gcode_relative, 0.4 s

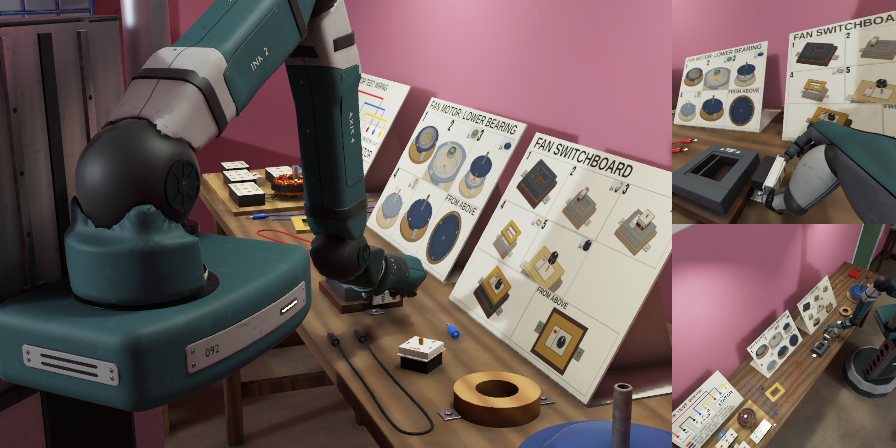R 47 565 41, -49 55 -67, 72 70 4, 26, tips 15 18 124, 15 73 126, 6 44 68. Base. Camera 642 -676 509, -47 85 -25, 88 48 -3

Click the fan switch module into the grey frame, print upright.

G91 G1 X7.5 Y-3.3 Z17.1 A-3.8 B-20.2 C12.9 S10.8
M100 (middle) 0.0 0.0 -1.0
